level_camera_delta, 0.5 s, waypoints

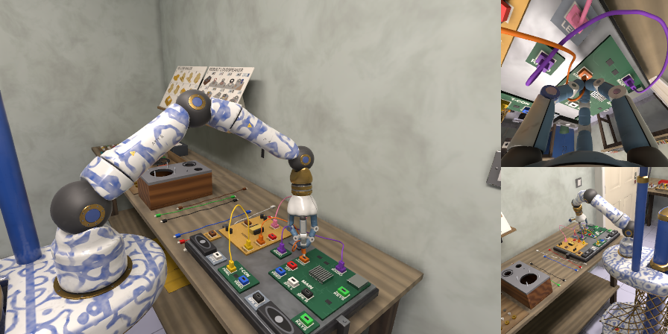R 168 483 719, 7 98 -21, 78 -19 -60, 2, tips 0 -9 147, 9 5 147, -6 4 146. Base. Camera 588, 1 33 95, 100 -2 0

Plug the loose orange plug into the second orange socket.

R501503497500500500499t500501499i498499499m501499500 B500500500
